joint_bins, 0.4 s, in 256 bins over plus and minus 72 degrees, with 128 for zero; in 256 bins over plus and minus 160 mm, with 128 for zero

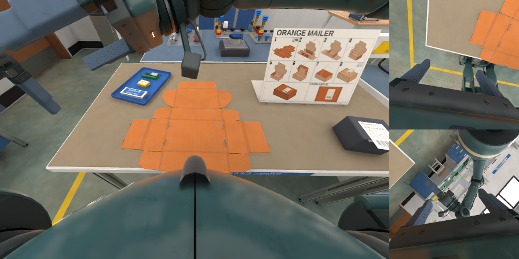R joints 115 21 -92 107 -8 31 -25, 284 160 1168, -37 89 -27, -80 -15 58, 110. L joints 6 114 16 122 122 -95 35, 309 352 1052, 0 0 -100, 0 -100 0, 110. Torso joints 320. Base. Head 0 52. Camera 105 0 1241, 62 0 -79, 0 -100 0

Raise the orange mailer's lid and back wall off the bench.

126 137 117 130 157 80 175 255 128 128 128 128 128 128 128 255 128 128 128 128 128 128
